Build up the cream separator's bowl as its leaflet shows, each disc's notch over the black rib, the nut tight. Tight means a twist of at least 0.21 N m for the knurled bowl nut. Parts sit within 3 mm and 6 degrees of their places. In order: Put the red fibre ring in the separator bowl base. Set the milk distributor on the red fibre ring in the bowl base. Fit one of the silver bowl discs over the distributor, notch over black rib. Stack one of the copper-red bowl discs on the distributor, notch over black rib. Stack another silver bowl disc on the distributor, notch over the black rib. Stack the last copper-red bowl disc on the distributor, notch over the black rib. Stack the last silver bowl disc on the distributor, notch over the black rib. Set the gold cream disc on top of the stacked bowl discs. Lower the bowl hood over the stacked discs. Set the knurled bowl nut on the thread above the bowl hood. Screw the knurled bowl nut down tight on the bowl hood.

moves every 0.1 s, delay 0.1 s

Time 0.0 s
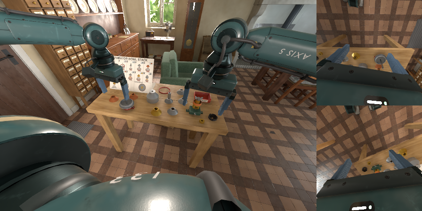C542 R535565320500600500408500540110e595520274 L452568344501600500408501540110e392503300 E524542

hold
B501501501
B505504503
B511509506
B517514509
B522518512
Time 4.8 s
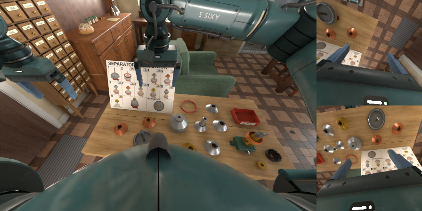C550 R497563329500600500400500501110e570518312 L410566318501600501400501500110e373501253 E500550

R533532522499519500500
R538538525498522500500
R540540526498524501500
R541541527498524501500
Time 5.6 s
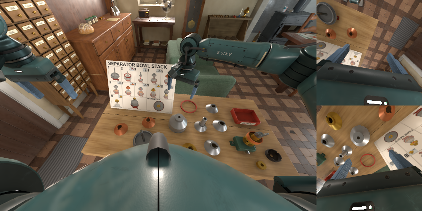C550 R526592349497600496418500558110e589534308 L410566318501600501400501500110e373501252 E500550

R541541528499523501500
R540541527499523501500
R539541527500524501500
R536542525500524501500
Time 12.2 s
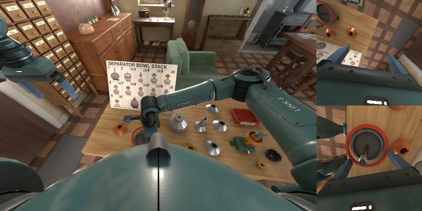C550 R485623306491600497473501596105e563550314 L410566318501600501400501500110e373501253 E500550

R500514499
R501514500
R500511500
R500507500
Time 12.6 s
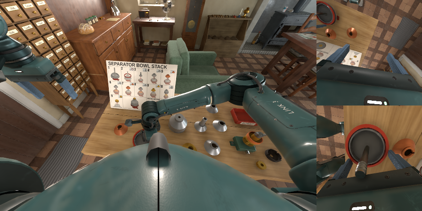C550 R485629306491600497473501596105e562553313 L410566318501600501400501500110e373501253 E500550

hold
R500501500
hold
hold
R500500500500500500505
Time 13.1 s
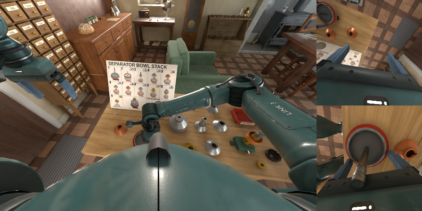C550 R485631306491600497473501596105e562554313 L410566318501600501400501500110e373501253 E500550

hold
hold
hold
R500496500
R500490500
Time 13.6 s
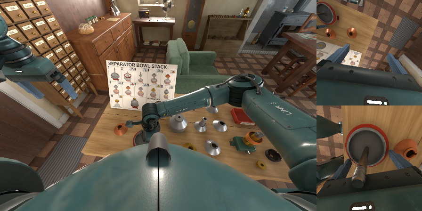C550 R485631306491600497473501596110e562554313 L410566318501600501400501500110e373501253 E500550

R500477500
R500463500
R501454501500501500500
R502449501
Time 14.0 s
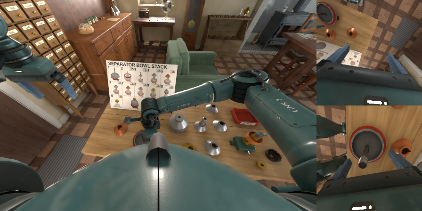C550 R485622306491600497473500596110e563549314 L410566318501600501400501500110e373501253 E500550

R513454503500501499500
R530464507500502498500
R548480512500502498460
R558496514501502498460e554490485
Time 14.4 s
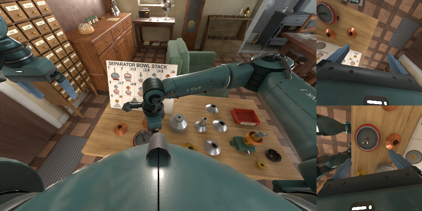C550 R491603307492600498475500597110e571539314 L410566318501600501400501500110e373501253 E500550

R562507515501502498460
R563510515500503498460
R564510514500503498464
R564510514500502498500
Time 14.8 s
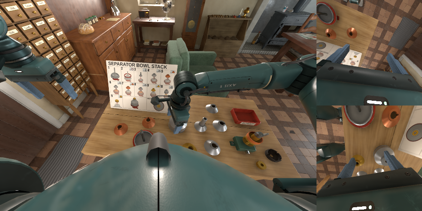C550 R516604314494600499478500598079e594537305 L410566318501600501400501500110e373501253 E500550

R563510515500502498500
R563510515500503497500
R564510515500503497500e533497464
R563510515500502498500
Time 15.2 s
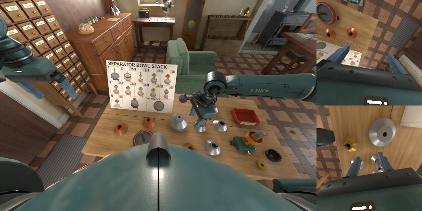C550 R543608320496600499482500598052e613538290 L410566318501600501400501500110e373501253 E500550

R562509515501502498500
R561509514501502498500
R551508511500502498500
R536506508500502498500
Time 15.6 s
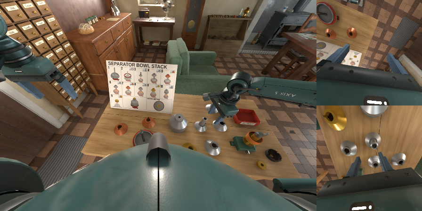C550 R569612326498600500485500599052e623538276 L410566318501600501400501500110e373501253 E500550

R519503505
R507500503
hold
R500500500
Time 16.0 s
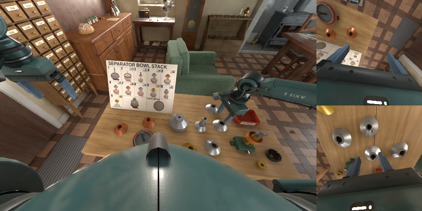C550 R579613329500600500487500599052e625538272 L410566318501600501400501500110e373501253 E500550

R500500500
hold
hold
R493501501500496500500
R484502502500492500500
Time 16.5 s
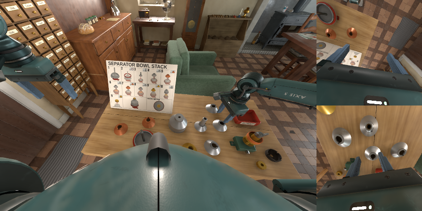C550 R579613329500600500487500599052e625538272 L410566318501600501400501500110e373501253 E500550

R473503502500486500500
R465504503500482500500e486500524
R463508503500481500500e483500527
R467513503500483500500
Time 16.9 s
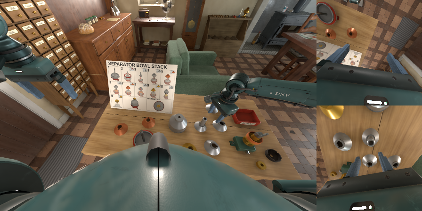C550 R567615330500600500466500594052e621539279 L410566318500600501400500500110e373501253 E500550

R480520501500489500500
R492523500
R499521500
R501514500500500501462
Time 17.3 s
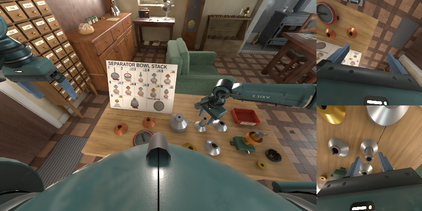C550 R560623330500600500454500589052e616541286 L410566318501600501400501500110e373501253 E500550

R500507500
R500502500500500500500
hold
hold
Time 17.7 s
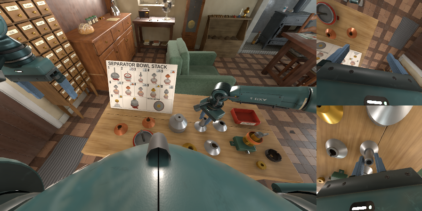C550 R560626330500600500453500589025e615543287 L410566318501600501400501500110e373501253 E500550

hold
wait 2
R500493500500501500500
R498484499500502500500
R492472494500504500500
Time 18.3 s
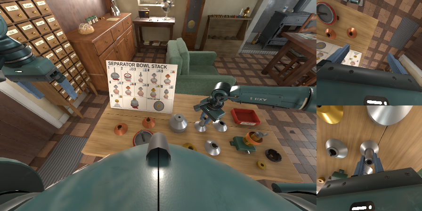C550 R560625330500600500454500589023e615543286 L410566318501600501400501500110e373501252 E500550

R484464486500506500500
R472464477500510500500
R463471470500512500500e492488511
R457475466500513500500
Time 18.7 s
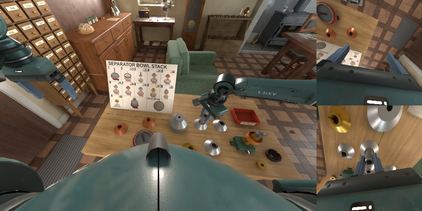C550 R553612325500600500462500593023e616538286 L410566318501600501400501500110e373501253 E500550

R455477466500513500500
R452477469500514501500
R449478473500514501500
R447477479499515500500e455488534
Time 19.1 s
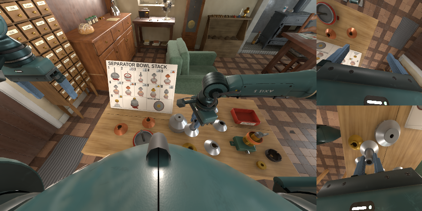C550 R535602311500600501480499598023e608535295 L410566318500600501400500500110e373501253 E500550

R445477485499515500500e449486533
R444477491500514501500e446486528
R444478494500513501500
R446479495500513501500
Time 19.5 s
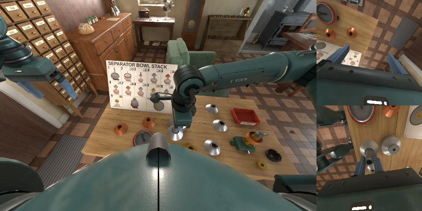C550 R512592304500600500501500600023e587529308 L410565318500600501400500500110e373501253 E500550

R449480497500512500500
R461485498500510500500
R475490499501506501500
R489495499501503501500
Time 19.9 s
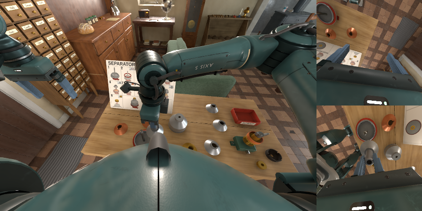C550 R492584302501600499517500598023e566525314 L410565318501600501400501500110e373501252 E500550

R497498500
hold
hold
R500500500
hold
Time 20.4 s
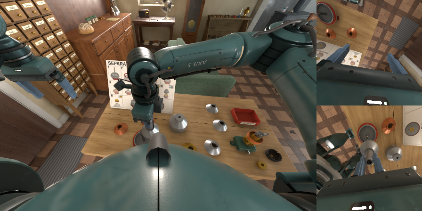C550 R489583302500600500520500598023e563524314 L410565318501600501400501500110e373501252 E500550

hold
R495500501
R489501503
R480503505
R476505505499500500500
R480510504
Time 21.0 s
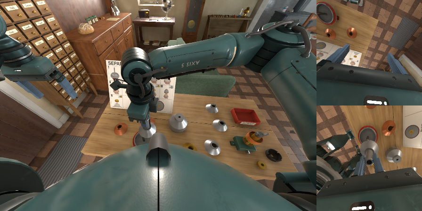C550 R485584303500600500520500598023e559524315 L410565318501600501400501500110e373501252 E500550

R489516502
R496519501
R499520500
R500522500
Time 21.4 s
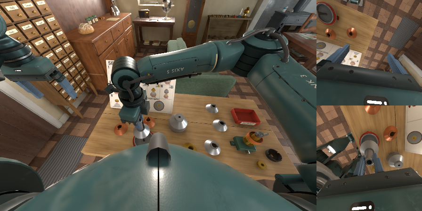C550 R479590304500600499520501598023e553528315 L410565318501600501400501500110e373501252 E500550

R500525499
R500529500
R500533500
R500534500
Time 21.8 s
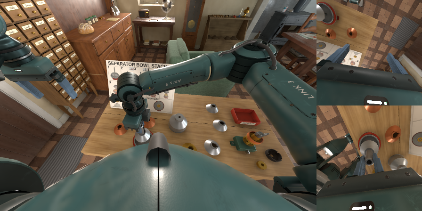C550 R479601304500600499520501598023e553534316 L410565318501600501400501500110e373501252 E500550

R500532499
R501525500
R501517500
R500508500
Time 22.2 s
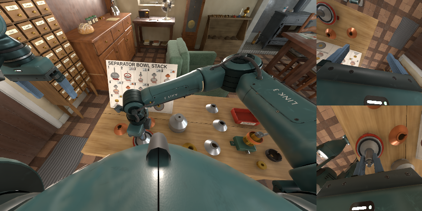C550 R479614304500600499520501598023e552541315 L410565318501600501400501500110e373501252 E500550

R500502500500500499500
hold
hold
R500501500500500500527
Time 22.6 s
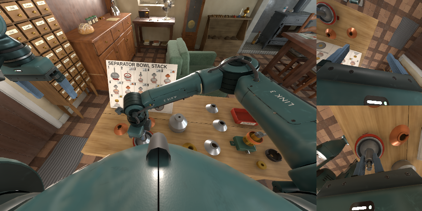C550 R479616304501600499520500598023e551542315 L410565318501600501400501500110e373501253 E500550

hold
hold
hold
hold
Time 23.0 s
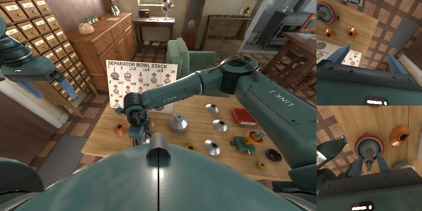C550 R479616304501600499520500598046e551542315 L410565318501600501400501500110e373501252 E500550

R500500500
R500499500
R500493500
R501484500
R508471500
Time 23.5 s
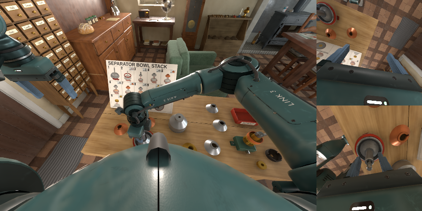C550 R479615304501600499520500598050e551542315 L410565318501600501400501500110e373501252 E500550

R519463499500500500508
R538476498
R555496498e554491495
R564511497e562498489
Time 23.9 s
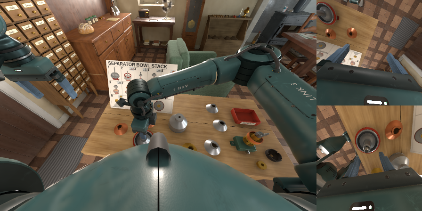C550 R487603303500600500520500598058e560535315 L410565318501600501400501500110e373501253 E500550

R565517496e563503484
R566519496e563504477
R565517496
R566519496
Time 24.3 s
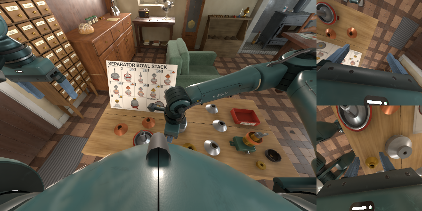C550 R514610302500600500520500598058e587536309 L410566318501600501400501500110e373501253 E500550

R565517496
R565518496
R564518496
R564517497e543500442
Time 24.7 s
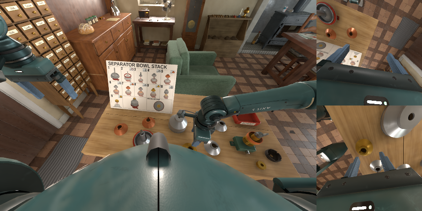C550 R541617301500600500520500598058e612537291 L410566318501600501400501500110e373501253 E500550

R559516497e533500445
R544511498e522499458
R529508498
R514504500
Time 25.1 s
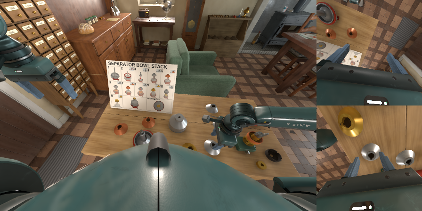C550 R565623300500600500520500598058e626538268 L410566318501600501400501500110e373501253 E500550

hold
hold
hold
hold
R500505500
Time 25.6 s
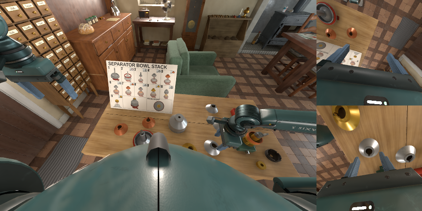C550 R568624300500600500520500598058e628538265 L410566318501600501400501500110e373501253 E500550

R500512499
R500520499
R500523500
R500520500e498511504
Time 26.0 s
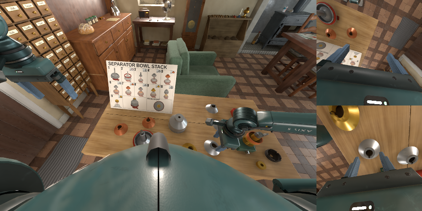C550 R568629300500600500520500598058e627540267 L410566318501600501400501500110e373501253 E500550

R500514500
R500507500
R500502500501500500500
R500500500
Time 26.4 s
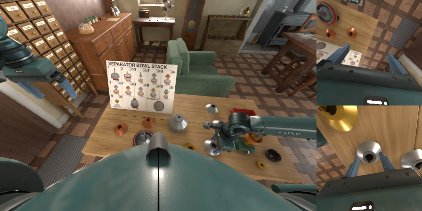C550 R568635300500600500520500598058e626543269 L410566318501600501400501500110e373501253 E500550

R500500500500500500470
hold
hold
hold
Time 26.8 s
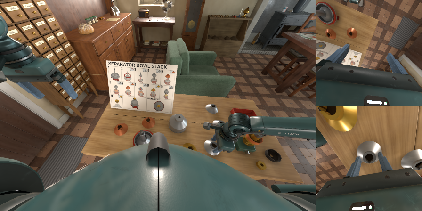C550 R568635300500600500520500598046e626543269 L410566318501600501400501500110e373501253 E500550

hold
hold
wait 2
R500493500
R498485500500499500500
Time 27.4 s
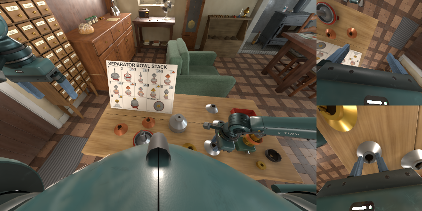C550 R568635300500600500520500598037e626543269 L410566318501600501400501500110e373501253 E500550

R490473501500498500500
R479465502500497500500
R464465503500496500500
R453471504500495500500
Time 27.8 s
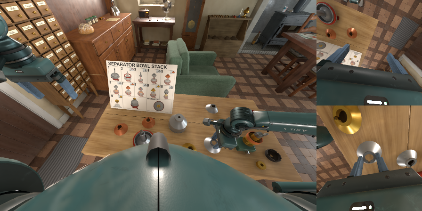C550 R564625300500600500518500598037e626540269 L410566318501600501400501500110e373501253 E500550

R447476504500494500500e468494551
R444477504500494500500e463490553
R444478504500494501500
R444478505500494501500
